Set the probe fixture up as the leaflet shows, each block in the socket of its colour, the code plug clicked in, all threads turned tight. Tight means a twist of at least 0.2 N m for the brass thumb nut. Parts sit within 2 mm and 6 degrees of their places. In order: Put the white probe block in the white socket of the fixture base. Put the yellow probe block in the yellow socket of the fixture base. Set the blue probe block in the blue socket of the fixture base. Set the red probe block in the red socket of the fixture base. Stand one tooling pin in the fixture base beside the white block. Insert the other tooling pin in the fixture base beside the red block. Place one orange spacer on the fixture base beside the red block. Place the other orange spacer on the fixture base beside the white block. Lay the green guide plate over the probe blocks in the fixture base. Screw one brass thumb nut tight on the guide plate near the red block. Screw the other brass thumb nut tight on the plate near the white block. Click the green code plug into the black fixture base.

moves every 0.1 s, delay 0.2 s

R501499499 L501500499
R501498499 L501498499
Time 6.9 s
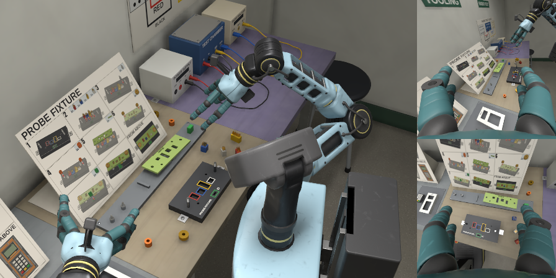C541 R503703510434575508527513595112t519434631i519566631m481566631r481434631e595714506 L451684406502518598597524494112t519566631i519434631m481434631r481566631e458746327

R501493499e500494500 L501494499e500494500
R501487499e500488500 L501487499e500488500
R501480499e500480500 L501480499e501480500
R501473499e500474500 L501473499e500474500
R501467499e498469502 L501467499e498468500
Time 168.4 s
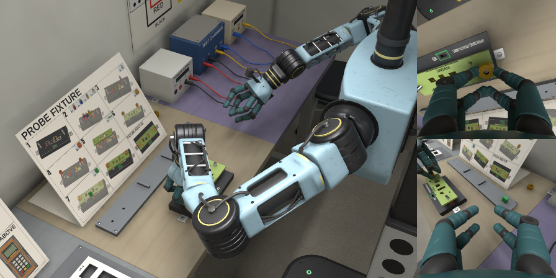C541 R523741551423557472466500594025t519480631i519520631m481521631r481479631e633695600 L487753482492599512418500443018t518517630i519482630m481496626r481505626e509689401

L513499497499575500500
L512499495499575500500e496496505
L511499492500575500500e495495507
L509499491500571499500
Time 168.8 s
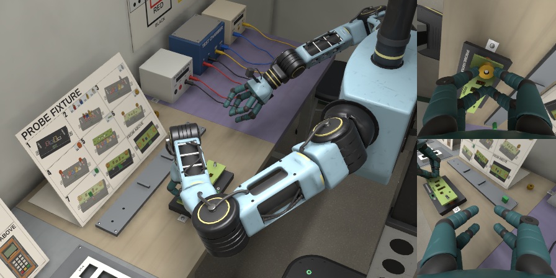C541 R523741552423557472466500594025t519480631i519520631m481521631r481479631e633695600 L491753483503599514403500523018t518517630i519483630m481496626r481505626e509688402

L507499492500552499500
hold
hold
hold
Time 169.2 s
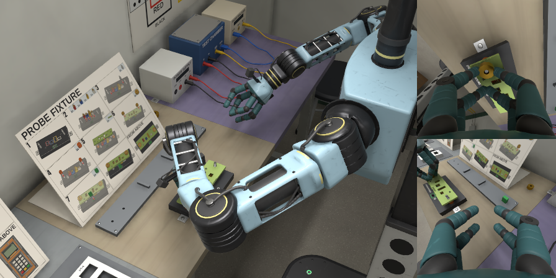C541 R523741551423557472466500594025t519480631i519520631m481521631r481479631e633695600 L494753481512599507450500587018t518517630i519483630m481496626r481505626e508686404

R501499499 L501499498
hold
hold
L501498498t500486495i500523490m500514492r500486492
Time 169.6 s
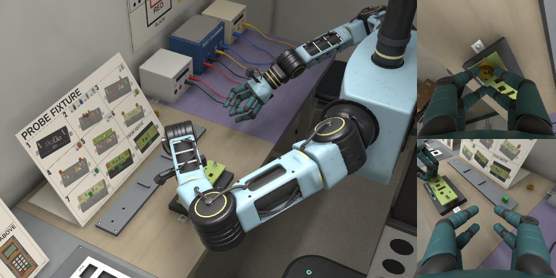C541 R523740551423557472466500594025t519480631i519520631m481521631r481479631e633695600 L494753480513599506456500590018t518517630i519483630m481496626r481505626e508686404

L501497498t500501500i500501500m500501500r500501500
Lt500502500i500498500m500498500r500502500
L501497499500496500500t500503500i500496500m500496500r500504500
L499497502500477500500t500504500i500494500m500489502r500509502
L497498504500455500500t500505500m500487503r500512503
L494499505500438500500t500505500i500497500m500487503r500512503
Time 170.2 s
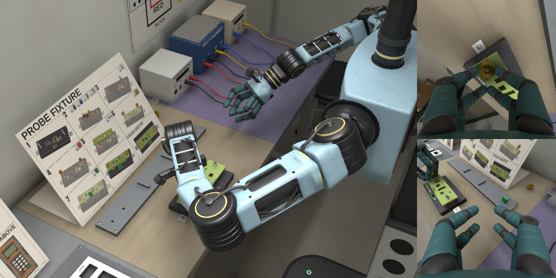C541 R523740551423557472466500594025t519480631i519520631m481521631r481479631e633695600 L494753480513599506455500589024t518521631i519481631m481493627r481508627e508686404

L493500505500430500500t500501500m500491502r500509502
L492499504500427500500m500494501
L491499502500426500500m500496501r500504501
L491499499500426500500e501501499
